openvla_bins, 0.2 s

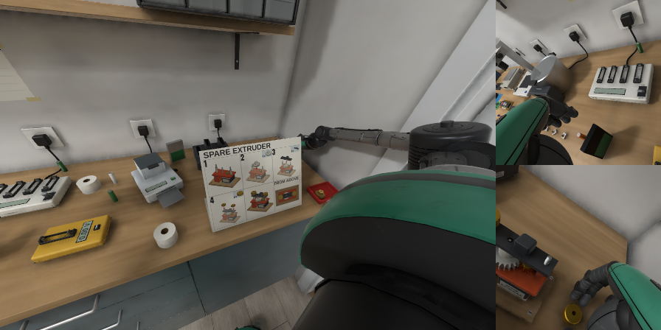R 209 -14 794, -16 82 54, -38 -56 74, 34, tips 15 22 124, 24 71 125, 7 72 125, -10 40 66, -21 39 60. L -555 59 271, -6 80 60, 92 28 -27, 96, tips 15 12 123, 21 -106 124, 4 -106 125, -13 -107 122, -28 -104 102. Base. Head -42 33. Camera 477, 7 -80 -60

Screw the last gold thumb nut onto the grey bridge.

127 131 131 128 128 128 91 128 128 128 128 128 128 128 128 128 128 128 128 128 128 128 128 128 128 128 128 128 255 128 128 128 128 128 128 128 128 128 128 128 128 128 128 128 128 128 128 128 128
